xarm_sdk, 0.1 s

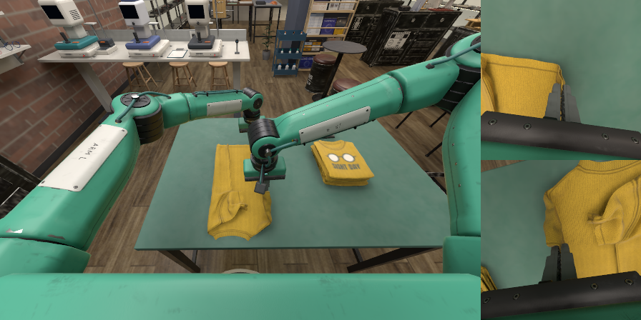R 418 -76 116, -1 -10 -99, 0 99 -10, 3. L 705 -59 55, 1 -10 -100, 0 -100 10, 3. Base. Head 0 49. Camera 134 -1 576, 66 0 -75, 0 -100 0
right.set_servo_cartesian([418.3, -76.5, 116.1, -174.1, -0.4, -179.9])
right.set_gripper_position(21)
left.set_servo_cartesian([705.1, -59.2, 55.3, 174.3, -0.3, 0.3])
left.set_gripper_position(23)
base.move(0.0, 0.0, 0.0)
head.move(0.0, 48.6)

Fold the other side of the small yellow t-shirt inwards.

right.set_servo_cartesian([418.0, -43.9, 116.2, -169.2, -0.5, -180.0])
right.set_gripper_position(16)
left.set_servo_cartesian([705.1, -46.2, 55.3, 169.2, -0.1, 0.3])
left.set_gripper_position(20)
base.move(0.2, 0.0, 0.0)
